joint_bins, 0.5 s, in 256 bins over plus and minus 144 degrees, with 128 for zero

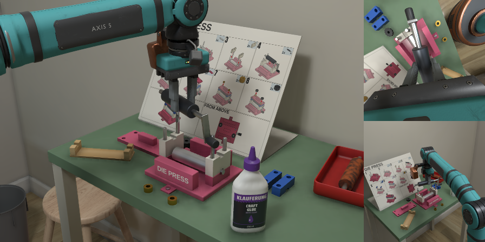R joints 34 4 80 0 95 -91, 588 -355 194, 0 1 -100, -84 55 0, 33. Camera -274 -767 578, 82 40 -41, 43 -90 -1

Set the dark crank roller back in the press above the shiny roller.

129 129 134 128 121 117 57
